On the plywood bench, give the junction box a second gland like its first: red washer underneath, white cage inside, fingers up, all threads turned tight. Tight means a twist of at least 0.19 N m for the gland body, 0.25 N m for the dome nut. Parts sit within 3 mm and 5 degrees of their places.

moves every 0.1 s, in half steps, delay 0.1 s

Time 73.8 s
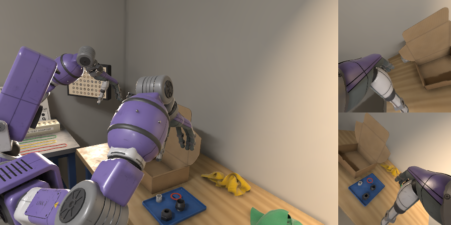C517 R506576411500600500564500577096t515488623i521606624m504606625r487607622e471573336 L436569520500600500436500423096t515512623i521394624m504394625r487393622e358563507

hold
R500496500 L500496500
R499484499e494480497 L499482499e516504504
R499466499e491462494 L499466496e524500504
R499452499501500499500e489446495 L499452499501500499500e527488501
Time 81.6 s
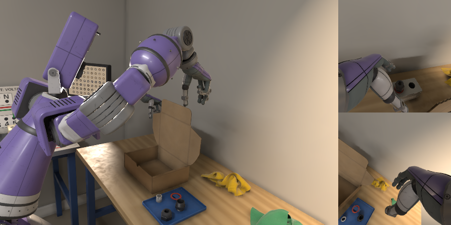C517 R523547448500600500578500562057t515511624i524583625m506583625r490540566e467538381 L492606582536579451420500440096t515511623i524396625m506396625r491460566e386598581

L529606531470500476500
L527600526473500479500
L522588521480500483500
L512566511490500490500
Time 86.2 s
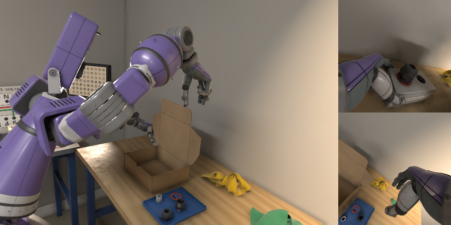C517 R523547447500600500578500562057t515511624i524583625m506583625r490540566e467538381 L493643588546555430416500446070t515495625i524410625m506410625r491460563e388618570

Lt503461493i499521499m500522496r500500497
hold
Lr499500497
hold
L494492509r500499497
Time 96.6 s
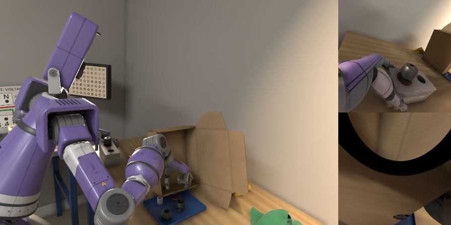C517 R515638462500600500594500535058t515511624i524583625m506583625r490540566e469610384 L424643551538554425410500456094t515508624i524399626m506399625r490460566e312608561

R523468442t500505500i500495500m500495500e474482467
R528452427t500504500i500495500m500495500e468492469
R531434422t500504500e473496476
R528422427t500504500e487492488
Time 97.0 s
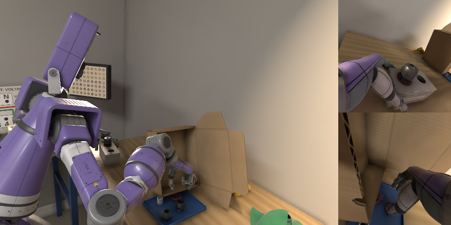C517 R519632452500600500594500535046t515516624i524577625m506577625r490540566e465607378 L424643551538554425410500456094t515508624i524399626m506399625r490460566e312608561

R524410434t501514498i499493499m500493498r500500498e501484493
R519406443t500502500i500499500m500499500r500500499
R515400453t499497500i500502500r500500501
R512396459r500500501
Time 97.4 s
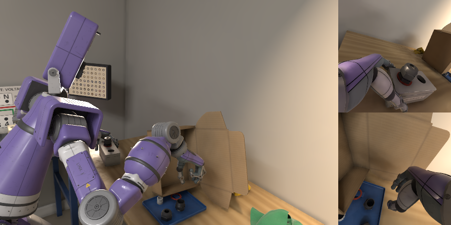C517 R524615438500600500594500535031t516526624i523571625m506571624r490540565e464604376 L424643551538554425410500456094t515508624i524399626m506399625r490460566e312608560

R509394464
R505394469
R504400476
R503410483
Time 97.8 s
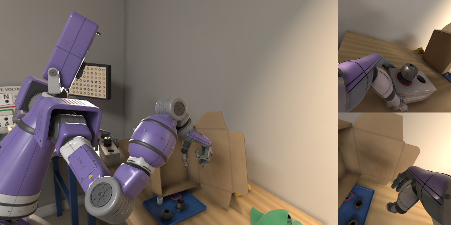C517 R526593430500600500594500535040t515520624i524575625m506574625r490540566e470593376 L424643551538554425410500456094t515508624i524399626m506399625r490460566e312608560

R501430487
R500450492
R500476497
R500494500
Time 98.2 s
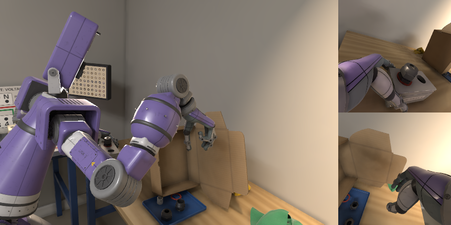C517 R526577427500600500594500535040t515520624i524575625m506574625r490540566e473582376 L424643551538554425410500456094t515508624i524399626m506399625r490460566e312608560

hold
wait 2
R500502503501500501500
R499502507504502504500
R497504514510506507500
